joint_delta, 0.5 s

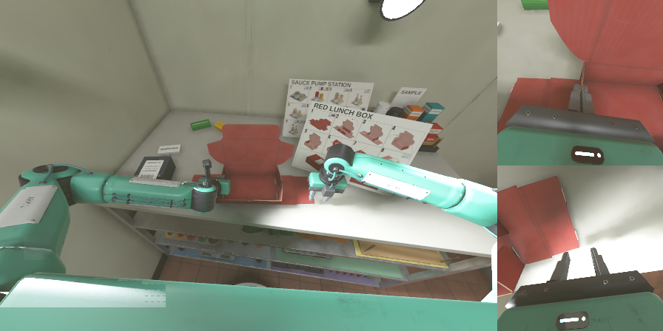R joints 66 54 -80 119 -107 90 -112, 484 -243 48, 0 -3 -100, -7 -100 3, 42. L joints 68 44 -102 125 4 -77 95, 562 141 46, 82 -6 -57, -8 -100 -1, 2. Torso joints 687. Base. Head 3 47. Camera 132 5 598, 68 4 -74, 5 -100 0

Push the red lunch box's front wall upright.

R482499489424481470433500 L485491493491466491517498 T499 B500500500
